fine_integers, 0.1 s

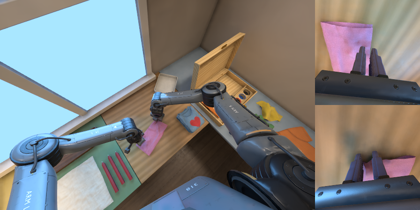R 430 -124 14, -1 0 -100, -80 -61 1, 24. L 331 59 67, 0 0 -100, 92 39 0, 13. Base. Head -25 67. Camera 213 -25 845, 36 -17 -92, -42 -91 0
42992,-12419,1367,28121,-13925,-107,2388,33134,5860,6700,17292,26222,-10,1344,0,0,0,-4290,11621

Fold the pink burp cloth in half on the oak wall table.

43043,-12337,1414,28147,-13972,-22,2346,33161,5896,6717,17291,26224,-4,1344,-1,-7,0,-4290,11621
